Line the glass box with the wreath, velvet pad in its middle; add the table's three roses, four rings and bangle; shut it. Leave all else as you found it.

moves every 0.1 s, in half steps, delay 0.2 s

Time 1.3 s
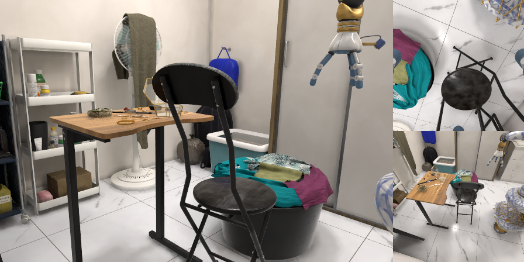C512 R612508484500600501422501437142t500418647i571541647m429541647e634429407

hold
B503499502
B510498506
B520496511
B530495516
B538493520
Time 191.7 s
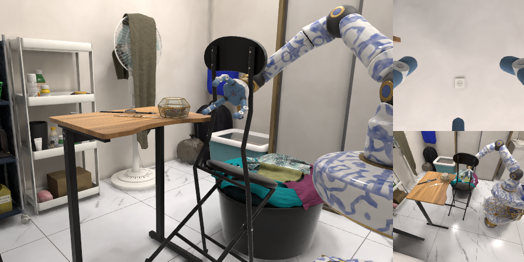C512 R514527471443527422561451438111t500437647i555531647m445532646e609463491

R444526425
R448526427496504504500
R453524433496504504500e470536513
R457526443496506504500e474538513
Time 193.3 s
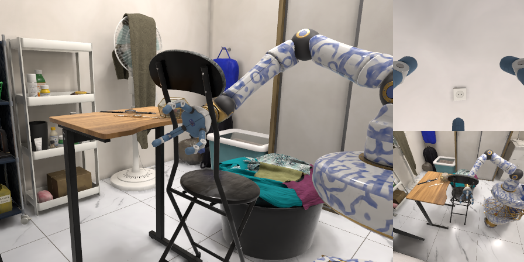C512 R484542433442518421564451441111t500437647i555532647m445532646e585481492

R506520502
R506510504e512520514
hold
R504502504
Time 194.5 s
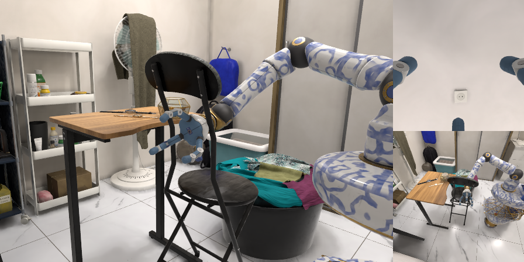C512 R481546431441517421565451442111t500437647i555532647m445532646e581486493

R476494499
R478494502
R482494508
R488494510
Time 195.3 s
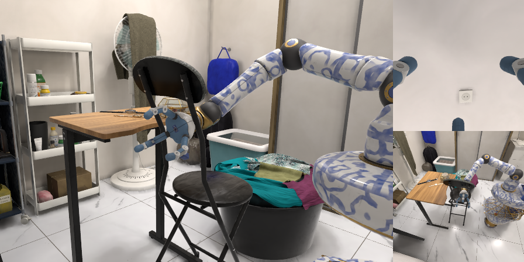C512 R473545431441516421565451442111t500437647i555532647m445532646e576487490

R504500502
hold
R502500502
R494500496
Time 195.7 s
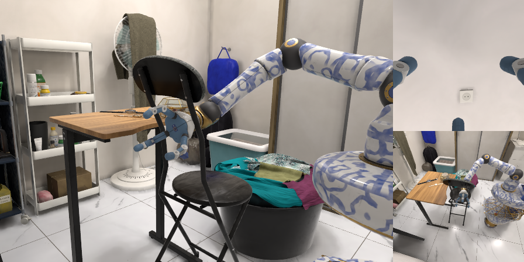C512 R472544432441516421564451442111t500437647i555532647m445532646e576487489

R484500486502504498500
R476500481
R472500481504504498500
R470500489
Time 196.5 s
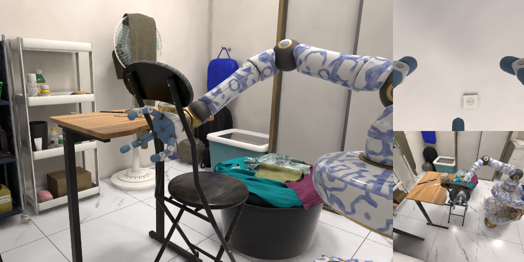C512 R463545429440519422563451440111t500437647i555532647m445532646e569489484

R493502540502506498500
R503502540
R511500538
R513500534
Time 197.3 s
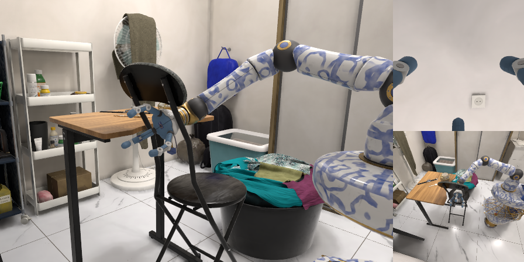C512 R461545440438521424561451437111t500437647i555532647m445532646e570489485

hold
Rt500502500i498499500m503499500
R496506504t500508500i493496500m508496500
R488514506498502500500t500512500i490494500m511494500
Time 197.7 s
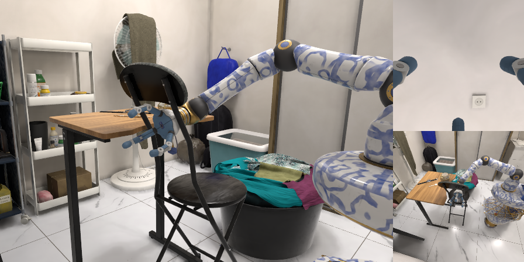C512 R462545440438521424561451437110t500437647i555531647m445531646e570489486

R482518510i490494500m511494500
R482518512498502502500t500506500i490494500m511494500
R486518514t500504500i489494497m511494496
R488516514498502502500t500504500i490494493m509495493
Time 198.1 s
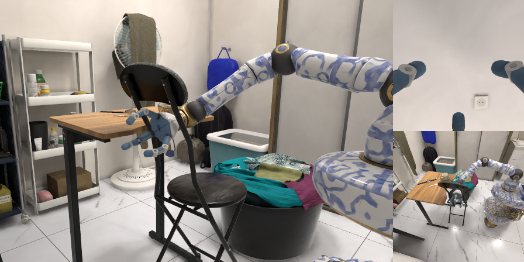C512 R459548442437520425560451437084t500449647i543525647m458524646e567493485

R490512514t500507499i496498497m504497495
R494508516498504500500t500510493i497499496m502499497
R496504514t500505500i493496498m506496498
R498502514498502502500t500501499i499499498m500500499
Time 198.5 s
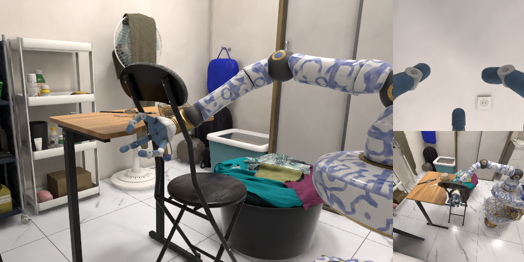C512 R457551445436518425560451437065t500457645i534520642m467519640e566497484

R498502514t500503498i499500500m501499500
R502500518t500511496i491495497m509495497
R506498520t500500499i502501500m498501501
R513498524t500499498m496502501e516502512
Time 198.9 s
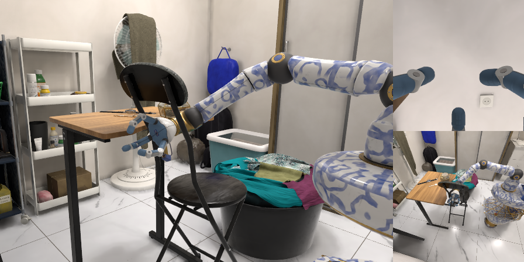C512 R456552448435517426560451437054t500463642i529517640m471517639e566498485

R523498532
R531500541
R541498551
R551500559
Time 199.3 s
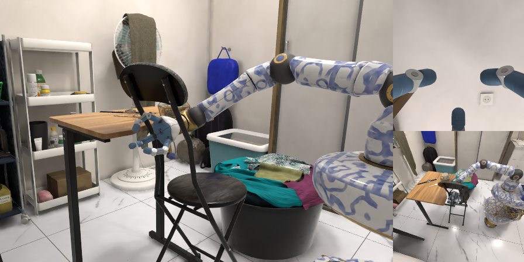C512 R461551455435517426560451437059t500462640i533519640m467519640e570498488

R559500565
R561500569e545496527
R565500567e549496527
R571500562e551492525
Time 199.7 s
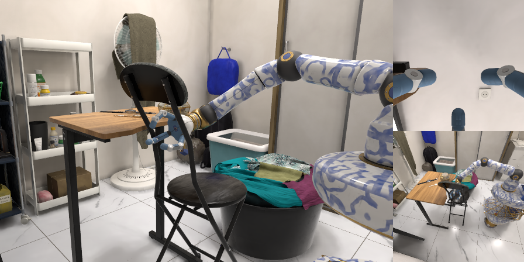C512 R472551468435517426559451436060t500462640i533519640m467519640e578496493

R579498548
R585498538
R582500518
R578500504
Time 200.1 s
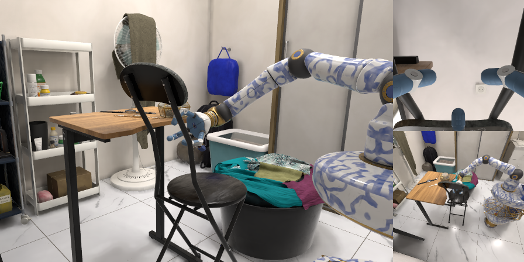C512 R488551479435517426559451436060t500462640i533519640m467519640e589493498

R550500497
hold
hold
hold
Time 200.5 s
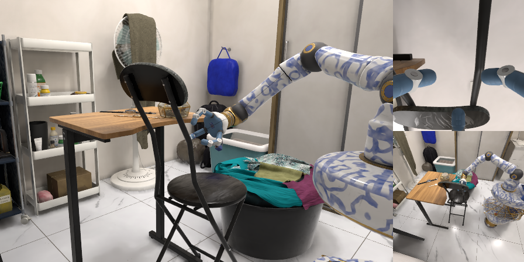C512 R499551480435517426559451436060t500462640i533519640m467519640e597489500

hold
hold
B497501500
B488503500
R502498500 B474507500
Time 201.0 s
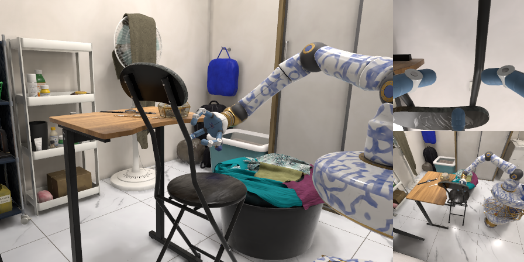C512 R499552480435517426560450437060t500462640i533519640m467519640e597489500

B459511500
B448515501
B443516501
B442516501
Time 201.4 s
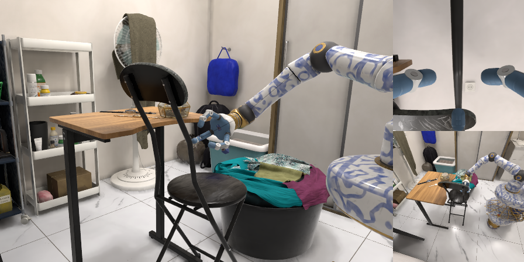C512 R508551467436517425560450437060t500462640i533519640m467519640e605489486

B445515500
B451514500
B463510500
B477506500
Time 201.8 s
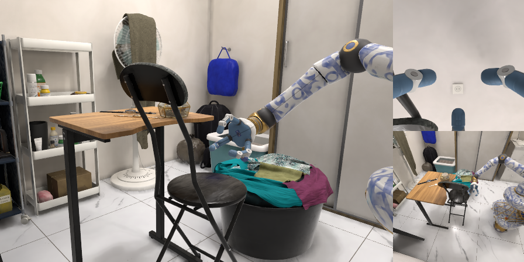C512 R520551446436517426560451437060t500462640i533519640m467519640e618489466

hold
hold
hold
hold
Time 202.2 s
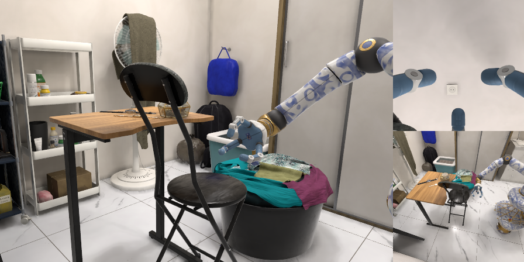C512 R523551441435517426560451437060t500462640i533519640m467519640e621489461

hold
hold
Re490492494
Re474482487
Re464476481
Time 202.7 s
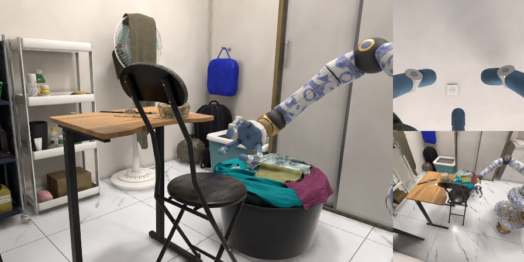C512 R523551441436517425560450437060t500462640i533519640m467519640e620488461

R500502500t500499502i501501502m499501502e462478479
R506512508502504496500t500493507i506504507m494504507e478482484
R516528516506510490500t500490506i508505506m492505506
R525544525510520482500
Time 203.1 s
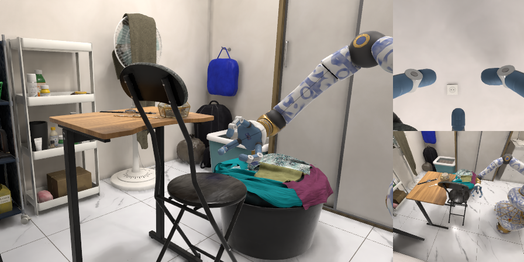C512 R523552441436517426560450437062t500461641i534520641m466520641e614484457

R531556529513528474500
R533560533515536472500
R533560531515542472500
R533558529513546476500
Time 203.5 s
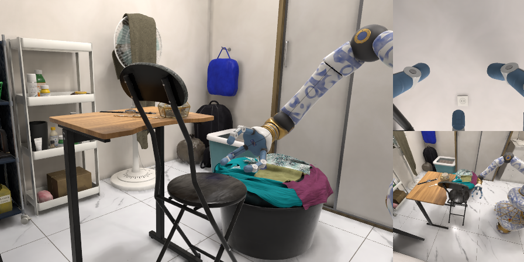C512 R528562447428532438541448425079t500452646i541524646m459524646e618478456

R531554527514548480500
R529552527514550484500
R527548525512550490500
R528550521510552496500
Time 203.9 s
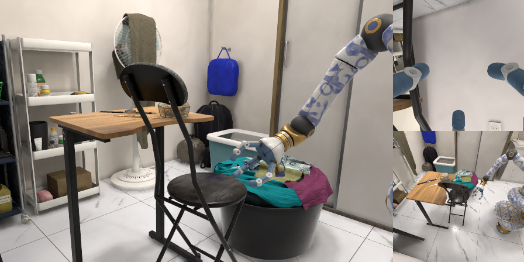C512 R534574454419549468506453412080t500452646i541524646m459524646e625474457

R526552521508552500500
R527554523510552504500
R527556527510554510500
R527556531512554516500
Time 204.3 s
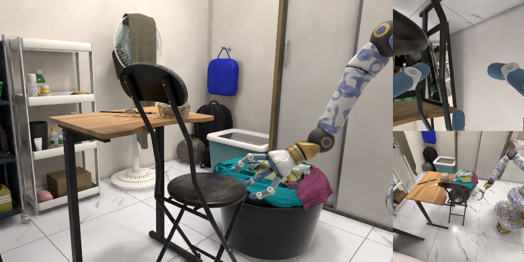C512 R540585460414551502473458414080t500452646i541524646m459524646e628480460

R527558533512550520500
R529560533513548524500
R531562535511544528500
R529558533511536528500
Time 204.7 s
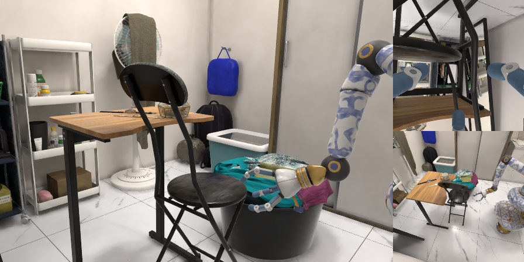C512 R545597467416540536448459425080t500452646i541524646m459524646e624499464

R525552529509528526500e518616500
R521542524508520522500
R516534518506514516500
R510520510504508508500
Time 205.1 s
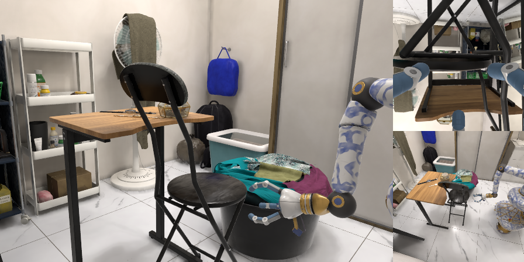C512 R551608474421523557440453435080t500452646i541524646m459524646e627523465

hold
R500500502
hold
hold
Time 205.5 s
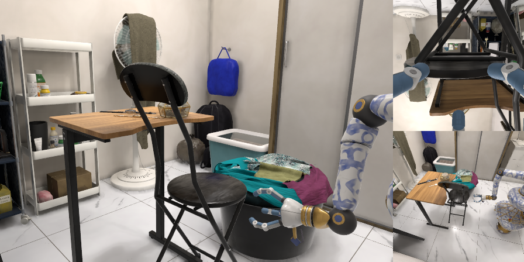C512 R553612476423518561439451437080t500452646i541524646m459524646e627528464

hold
R480500506t500504500i496498500m504498500
R458502513i495497500m505497500
R440504519t500512498i485491497m515491497
R433504525t500501500i499499500m501499500
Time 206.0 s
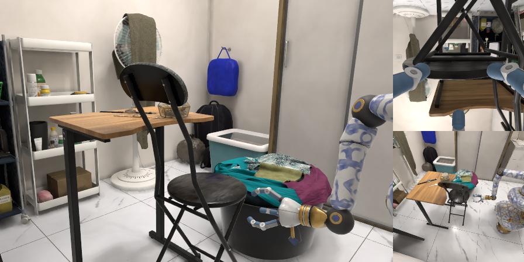C512 R549612477423517561439451437074t500455646i539523646m461522646e625528463

R429504532t500499500i502501500m497501500e470510489
R435502535498500500500
R445500535
R455498533m499501500
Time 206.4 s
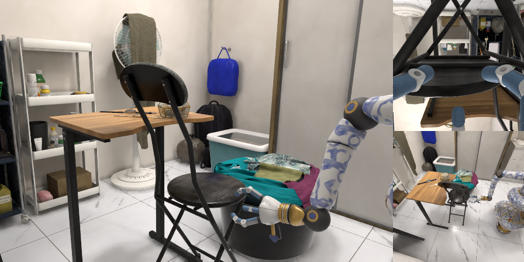C512 R535613483423517561439451437068t500457646i536521646m463521646e618530461

R467498529
R474498523500500500500t500502497i498499497m502499497
R484496512t500503500i497498500m504498500
Rt500510498i488493497m513493497
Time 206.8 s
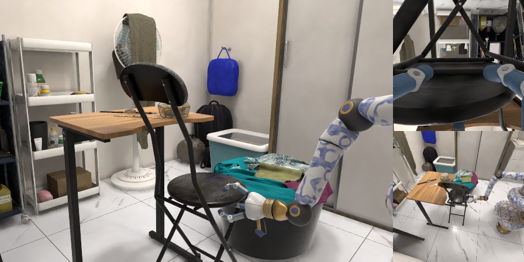C512 R527612489423517561440451437068t500458645i536521645m463521645e614530459

R500496500t500502498i499499498m501499498
Rt500506498i492495497m508495497
Rt500496498i505503498m495503498
Rt500500495i501501495m499501495
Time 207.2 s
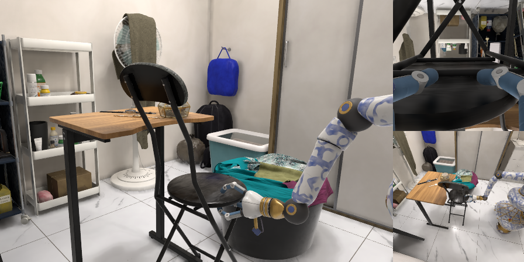C512 R526612490423517561440451437054t500464643i530517643m470517643e614530459

Rt500500495i502501495m498501495
Rt500503494i499499494m501499494
Ri497499494m503499494
Ri497498496m504498496
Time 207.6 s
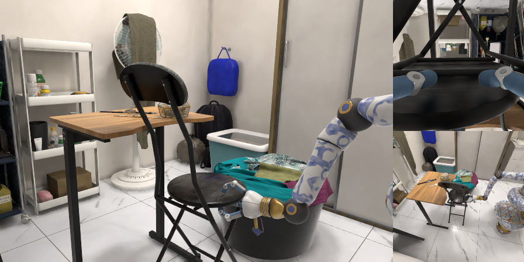C512 R526612490423517561440451437053t500465637i530517637m470517637e614530459

Rt500502498i496498498m504498498
Rt500503497i496498499m504498499
Rt500504498i495497500m505497500
Rt500504499i496497500
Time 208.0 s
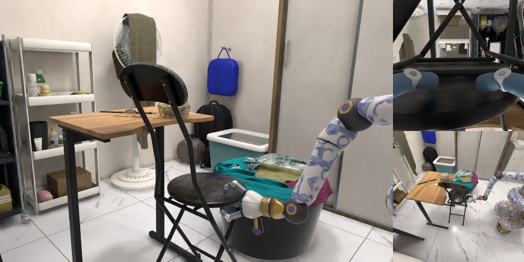C512 R526612490423517561440451437045t500467634i526515633m474515633e614530459

Rt500503500i496497500m504497500
Rt500502500i495497500m505497500
Rt500504500i495498500m505497500
Rt500506500i495498500m500500499
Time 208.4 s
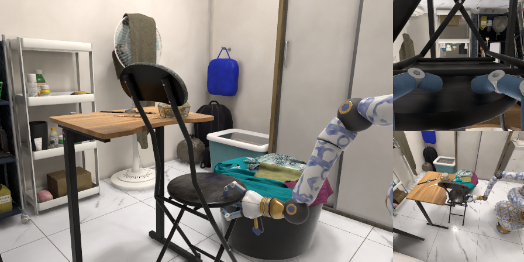C512 R526612490423517561440451437035t500471633i520511633m479512633e614530459

Ri495498500
Rt500505500i495497499
Rt500504500i495497499
Rt500504500i494497499
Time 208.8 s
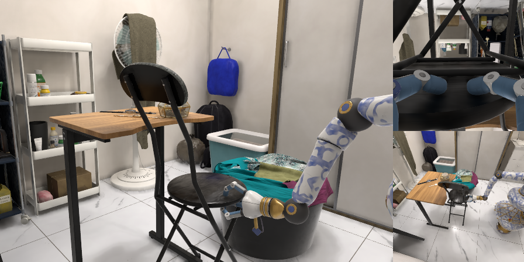C512 R526612490423517561440451437028t500478633i517509633m479512633e614530459

Rt500504500
Rt500504500i494498499
Rt500504499i494498499
Rt500505499i493498499
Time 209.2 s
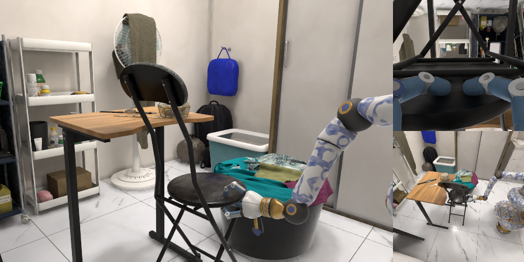C512 R526612490423517561440451437023t500482633i514506634m478512633e614530459

Rt500505499i493498498
Rt500505499i492498498
Rt500505499i492497498
Rt500505499m501500500
Rt500506499
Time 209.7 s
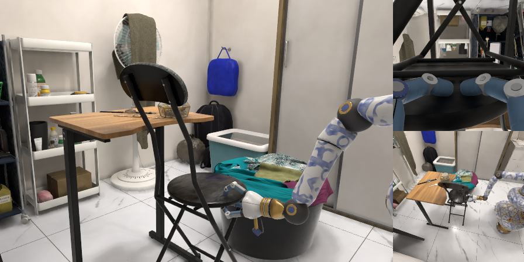C512 R526612490423517561440451437019t500485634i511504635m478513633e614530459

Rt500506498
Rt500507498
Rt500507498m500499500
Rt500507498
Rt500508497
Rt500508494i489496492m508495496
Rt500513489i482492485m515491491
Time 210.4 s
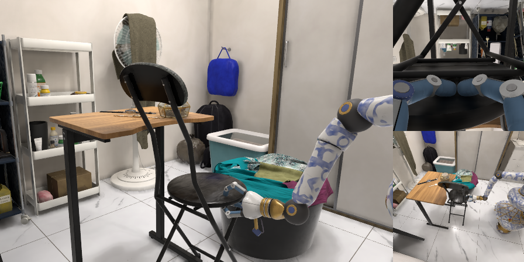C512 R526613490423517561440451438015t500489636i509502635m477513633e614530459

Rt500517485i477490478m520488485
Ri479492480m520488486
hold
hold
R506492496
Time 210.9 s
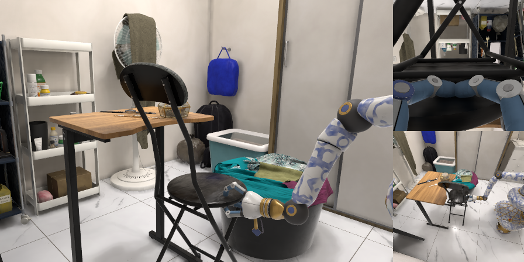C512 R526613490423517561440450437012t500489634i506499633m478513632e614530459

R514490492
R522488488
R530484487
R536480487502496500500e524478513
R538476491502494500500e528476515
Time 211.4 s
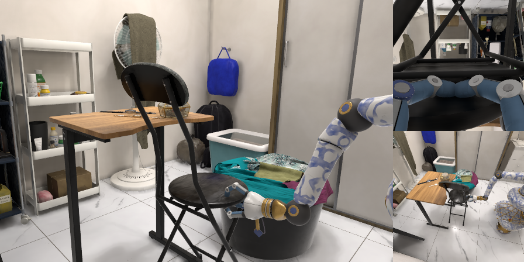C512 R529613488423518561440450438012t500489635i506499633m478513632e615529460

R542480491500494498500e530478515
R544482491500494498500
R546486491502494500500
R546482491502492500500
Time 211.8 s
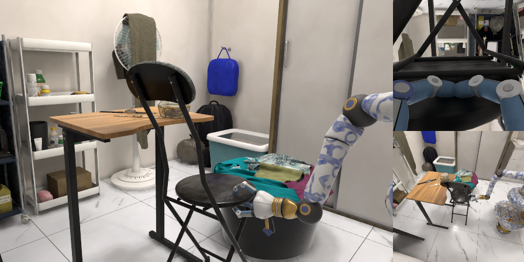C512 R536611486421518558442450436012t500489635i506499633m478513633e621526463

R544484491502492500500
R542486493502494500500
R536494493
R534496493500496500500
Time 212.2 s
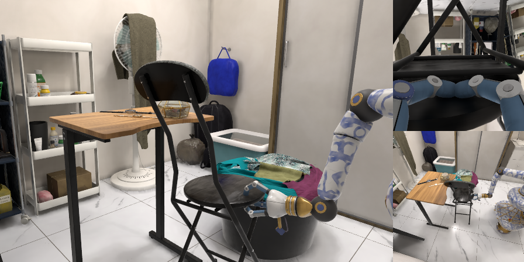C512 R545609484418518554445451433012t500489634i506499633m478513633e626523465

R528500495
R524504495502498500500
R516506496
R512508498
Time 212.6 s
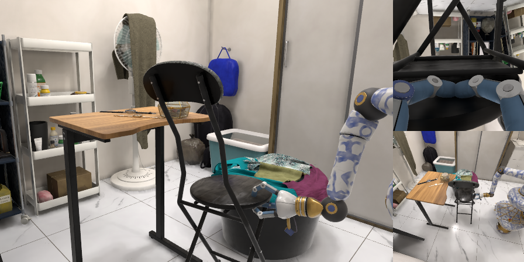C512 R550610483416518552447450431012t500490634i506499633m478513633e629523465

R506506500
hold
hold
hold
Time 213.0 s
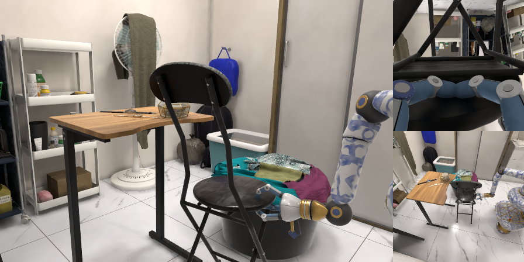C512 R553611483416516552447451431012t500490634i506500633m478514632e630525465

R498508502t500513490i483494485m518489489
Rt500498502i499503500m508495501
R498506500t500480509i521516509m493503509
Rt500470510i528519510m488506510
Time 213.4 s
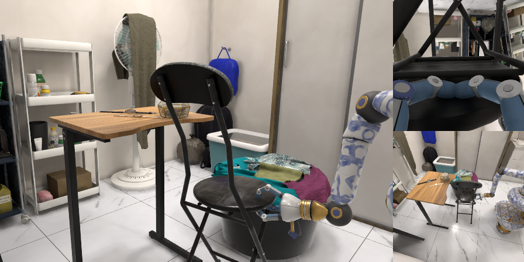C512 R553612483416516552447451431012t500490634i506500633m478514632e630525465

Rt500472507i531522508m484508508
Rt500484501i517512503m491505504
Rt500493501i506504501m497502501
Rt500500499i499499500
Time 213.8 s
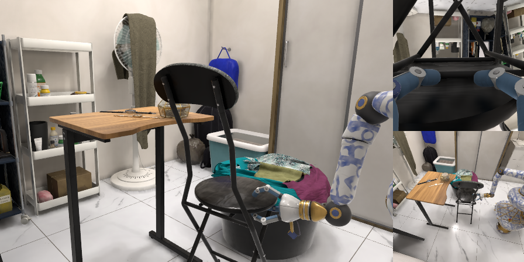C512 R552612483416517552447451431064t500460644i534520643m465520643e629525465

hold
hold
hold
hold
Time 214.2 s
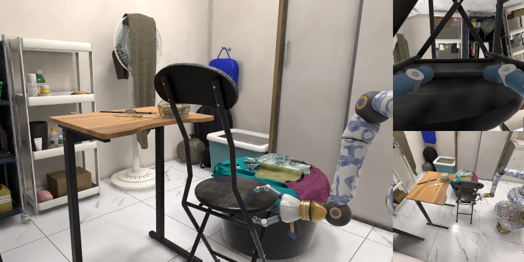C512 R552613483416517552447451431067t500458644i536521644m464521643e629525465

hold
R516498490
R532498481
R545498471e528506503
R557498465t500497503i502501503m497501503
R567486457498500500500t500492503i507504503m493504503
